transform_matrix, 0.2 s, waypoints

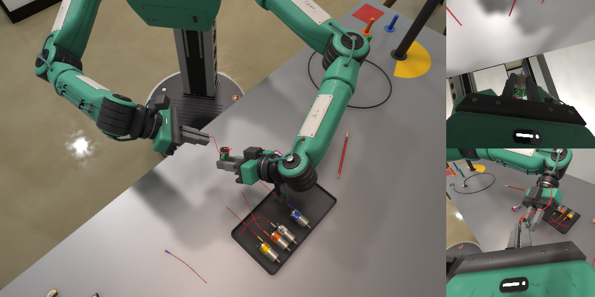R 642 198 182, -18 83 -53, 95 28 12, 4. L 657 255 102, -27 -81 -53, 73 -52 43, 24. Camera 1028 307 814, -50 -8 -86, -15 99 0
right matrix: -0.245 0.953 -0.179 0.642 0.481 0.279 0.831 0.198 0.842 0.117 -0.527 0.182; gripper: 0.004
left matrix: 0.626 0.733 -0.266 0.657 0.270 -0.524 -0.808 0.255 -0.732 0.433 -0.526 0.102; gripper: 0.024

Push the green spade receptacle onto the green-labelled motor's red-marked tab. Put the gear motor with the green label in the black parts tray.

right matrix: -0.324 0.911 -0.256 0.635 0.361 0.370 0.856 0.214 0.874 0.185 -0.449 0.181; gripper: 0.000
left matrix: 0.584 0.754 -0.299 0.659 0.168 -0.473 -0.865 0.244 -0.794 0.455 -0.403 0.102; gripper: 0.000
